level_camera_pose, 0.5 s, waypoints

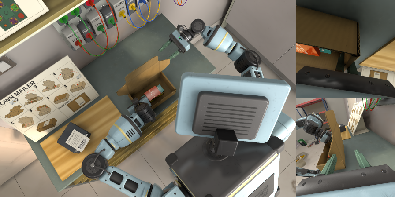R 43 1012 549, -77 31 -56, -58 1 81, 57. L -125 1125 325, -34 81 48, -81 0 -59, 9. Base. Camera 1165, -4 95 29, 100 4 0
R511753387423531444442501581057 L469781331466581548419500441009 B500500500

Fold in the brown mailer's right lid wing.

R508753374423531444442501581057 L469781331466581548419500441000
